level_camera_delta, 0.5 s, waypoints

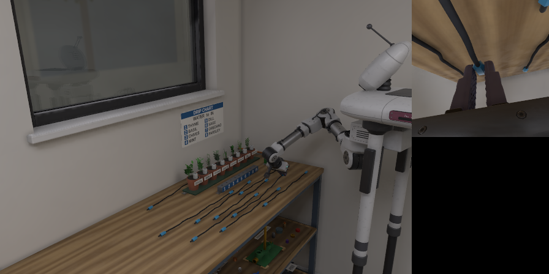R 410 752 1779, 44 70 56, -78 -1 63, 13. Base. Camera 1660, -1 28 96, 100 3 0

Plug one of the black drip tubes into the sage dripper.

R483455496472539532487 B500500500
